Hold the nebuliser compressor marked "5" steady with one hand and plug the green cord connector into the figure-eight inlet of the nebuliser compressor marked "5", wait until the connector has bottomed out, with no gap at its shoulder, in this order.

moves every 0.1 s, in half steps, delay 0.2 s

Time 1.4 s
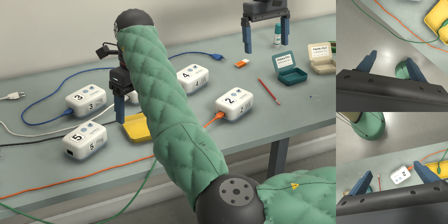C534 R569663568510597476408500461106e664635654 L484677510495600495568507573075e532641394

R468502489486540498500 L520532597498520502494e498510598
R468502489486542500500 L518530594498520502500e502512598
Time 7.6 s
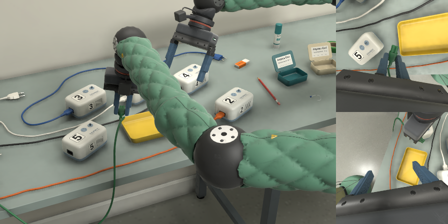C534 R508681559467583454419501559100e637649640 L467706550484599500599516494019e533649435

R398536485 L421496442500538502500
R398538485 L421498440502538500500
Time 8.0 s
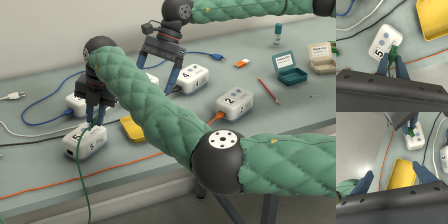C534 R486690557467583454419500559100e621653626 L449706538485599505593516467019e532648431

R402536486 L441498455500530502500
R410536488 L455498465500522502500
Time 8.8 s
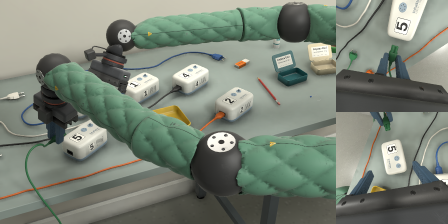C534 R453705553467583454419501559100e598657599 L430707524486599510580517442019e532648433

L504496500500502500500
hold
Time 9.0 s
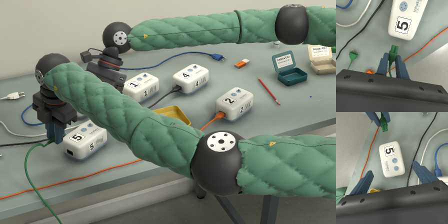C534 R451705553467583454419500559100e596657596 L429707524486599510580517443019e532648433

R502496500
hold
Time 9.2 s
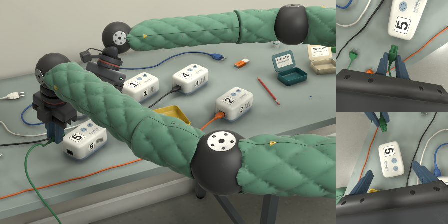C534 R451706553466583455420500559100e596657596 L429707524486599510580517442019e532648433

hold
hold
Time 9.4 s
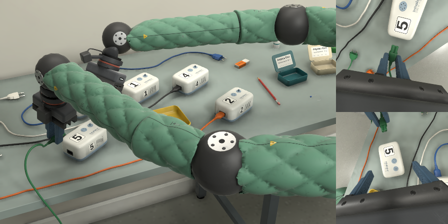C534 R450706553466583455420500559100e596657596 L429707524487599510580517442019e533648433

hold
hold
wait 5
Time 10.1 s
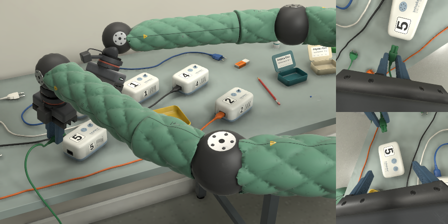C534 R450706553466583455420500560100e596657596 L429707524487599510580517442019e532648433

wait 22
R502512494 L506512498e507508544
R498532486500498500497 L508532496498498500500
R494556480 L508550494
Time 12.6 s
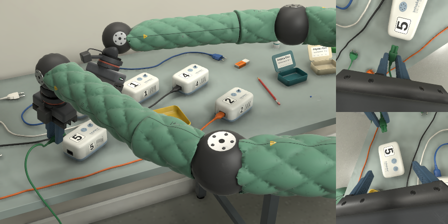C534 R450706553466582455420500560100e596657596 L429707525487599510580517442019e533648433

R491564478500498500500 L508560496498498498500
R491562478 L508560496
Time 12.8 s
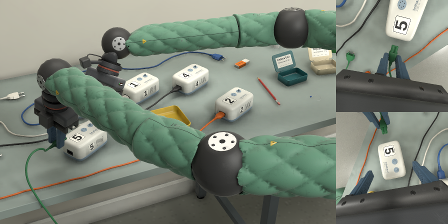C534 R450710551467582454419500559097e595659594 L430712524487599509580516442019e533649433

R492544484500500500496 L506542500
R498530490 L504524498
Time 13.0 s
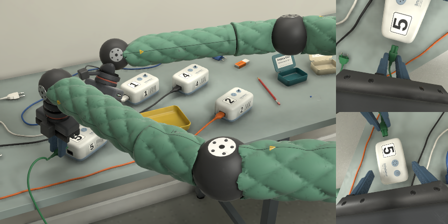C534 R448718548467583454419500558097e594662590 L430719524488599508581515443019e533652434

R502512496 L506510500
R504502498 L504500500
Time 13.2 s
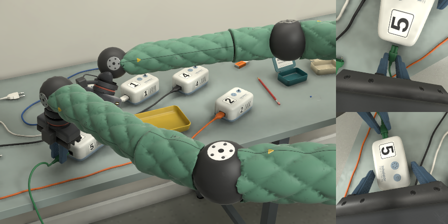C534 R447723547468583454419501558093e593664587 L430724524488599508581515443019e534655435

L504498500
hold
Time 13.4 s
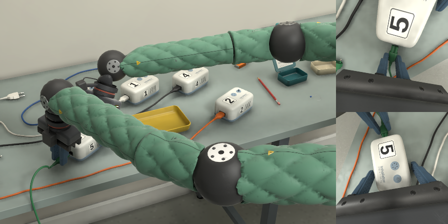C534 R447724547468583454419501558093e592665586 L431725524488599508581515443019e534656435

R502496502500500502460
R504496500500500502460
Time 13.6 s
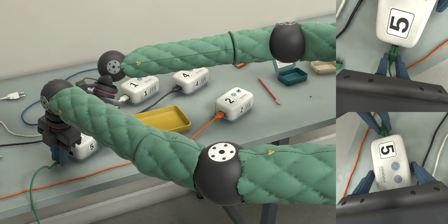C534 R447725546468583454419501558093e592666586 L431725524488599508581515443019e534656435

R504494500500500500460
R504494500500500500460
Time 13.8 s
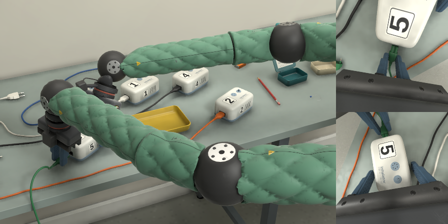C534 R447725546467582454419500558089e592666586 L430725524488599508581515443019e534656435

R504494500502500500490
R504498500502500500490
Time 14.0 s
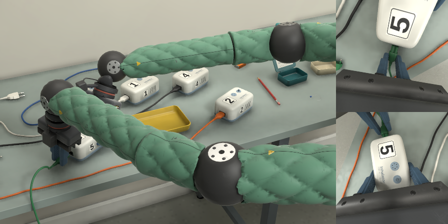C534 R447725546467582454419500558075e592666586 L431725524488599508581515443019e534656435

R504502500500500500490
hold
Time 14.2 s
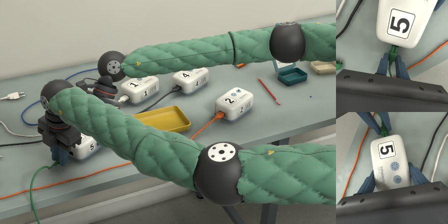C534 R447725546467583454419500558075e592666586 L431725524488599508581515443019e534656435

hold
hold
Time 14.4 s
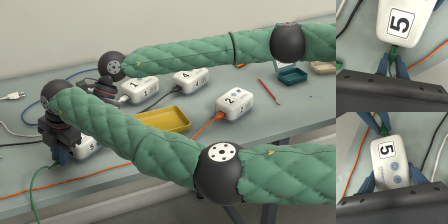C534 R447725546467582454419500558075e592666586 L431725524488599508581515443019e534656435

hold
hold
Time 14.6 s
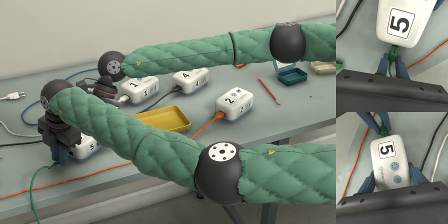C534 R447725546467582454419500558075e592666585 L431725524488599508581515443019e534656435

hold
hold
L506494502
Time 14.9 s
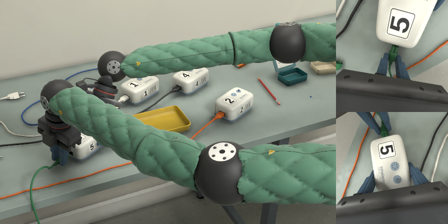C534 R447725546467582454419500558075e592666585 L431725524488599508581515443019e534656436

L506494504
hold
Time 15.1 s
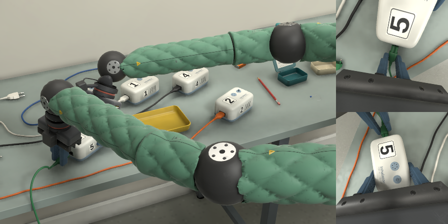C534 R447725546467582454419500558075e592666585 L431725524488599508581515443019e534656436

hold
hold
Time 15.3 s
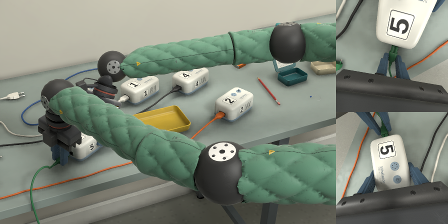C534 R447725546467582454419500558075e592666585 L431725524488599508581515443019e534656436

hold
hold
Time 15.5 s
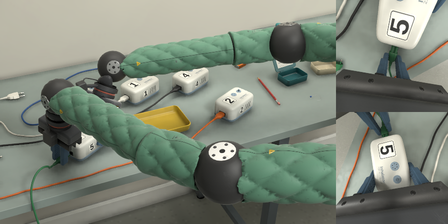C534 R447725546467582454419500558075e592666585 L431725524488599508581515443019e534656436

hold
hold
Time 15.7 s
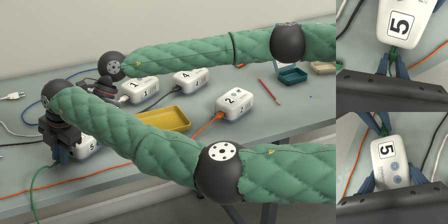C534 R447725546467582454419500558075e592666585 L431725524488599508581515443019e534656436

hold
hold
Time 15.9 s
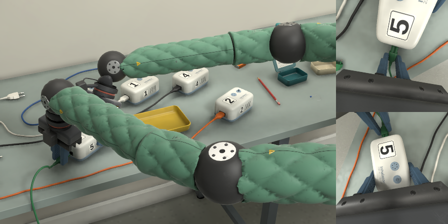C534 R447725546467582454419500558075e592666585 L431725524488599508581515443019e534656436

hold
hold
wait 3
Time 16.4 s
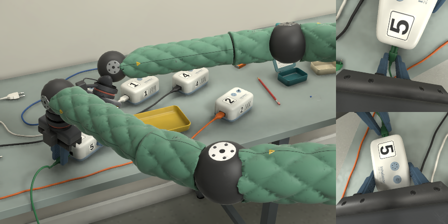C534 R447725546467582454419500558075e592666585 L431725524488599508581515443019e534656436

hold
hold
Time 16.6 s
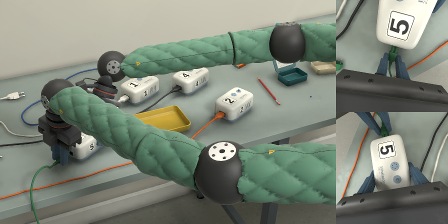C534 R447725546467582454419500558075e592666585 L431725524488599508581515443019e534656436

L504496502
L506496506
L508494508500502502500
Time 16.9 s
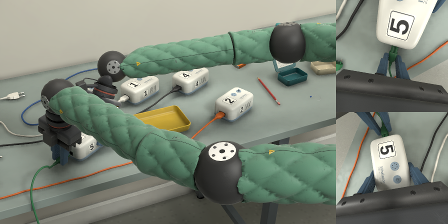C534 R447725546467582454419500558075e592666585 L431725524488599508581515443019e534656436

L510494508
L510496506
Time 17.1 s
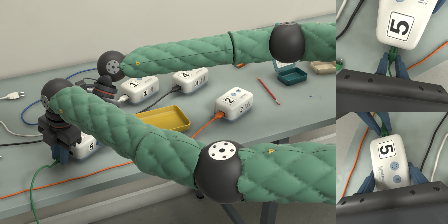C534 R447725546467583454419500558075e592666585 L431725525488599508581515443019e534657436

L510496506
L510496508
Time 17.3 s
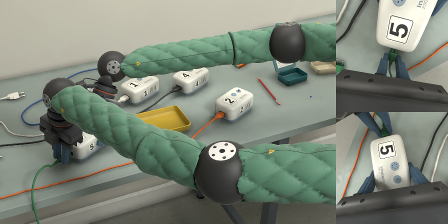C534 R447725546467583454419500558075e592666585 L431725526487599508580515442019e534657436

L512496510
L512496510
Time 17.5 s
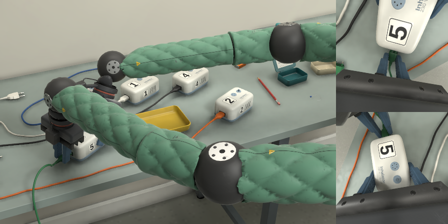C534 R447725546467582454419500558075e592666585 L432725526487599508580516442019e534657436

hold
hold
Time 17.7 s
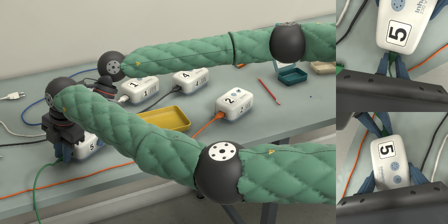C534 R447725546467583454418500558075e592666585 L432725527486599508580516442019e534657436

hold
L510496508
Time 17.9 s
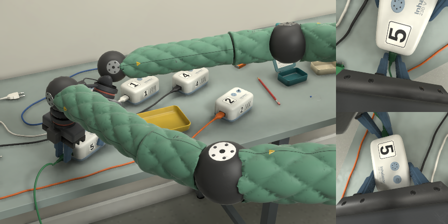C534 R447725546467582454418500558075e592666585 L432725527486599508580516442019e534657436

R502502498 L512496510
L512496512
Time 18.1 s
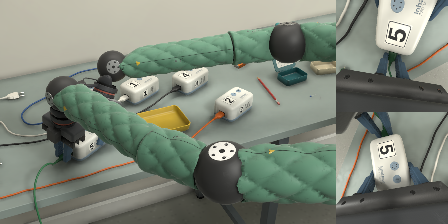C534 R447725546467583454418500558075e592666585 L433725527486599508580516442019e534657436

R502502496 L512496512
R500502496 L514496514
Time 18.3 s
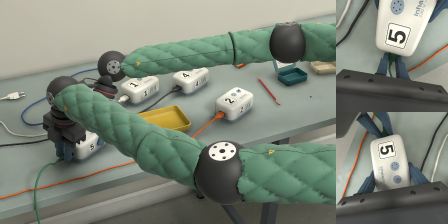C534 R447725546467583454418500558075e592666585 L433725527486599508580516442019e534657436

R500502494 L516496516
R498502492 L516496518
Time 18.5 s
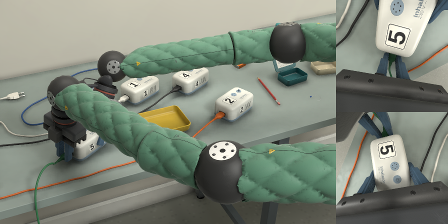C534 R447725546467583454419500558075e592666585 L433725528486599507580516443019e534657437

L517496520
R498502490 L517496522
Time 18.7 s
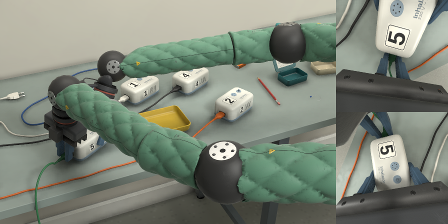C534 R447725547468582454418500558075e592666585 L433725528486599507581516443019e534657437

L519496522
R496502488 L517496520e509502550
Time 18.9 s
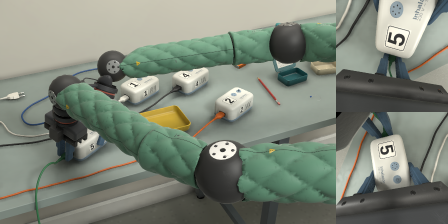C534 R447725547468583454418500558075e592666585 L433725528486599507581516443019e534657437

hold
hold
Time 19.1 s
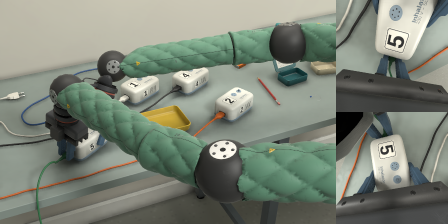C534 R447725547468583454418500558075e592666585 L434725529486599507580516443019e534657437

hold
R502502494 L512496510
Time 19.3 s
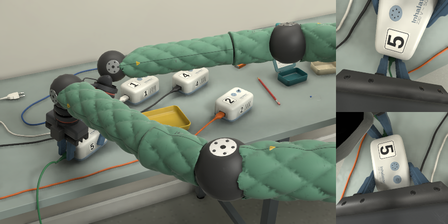C534 R447725547468583454418500557075e592666585 L434725529486599507581516443019e534656438

R504502498 L506496504
L504496500
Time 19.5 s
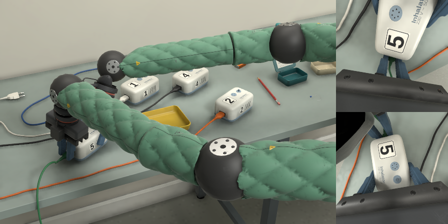C534 R447725547468583454418500557075e592666585 L434725529486599507580515443019e534656438

R504502498 L502496498502500498500
hold
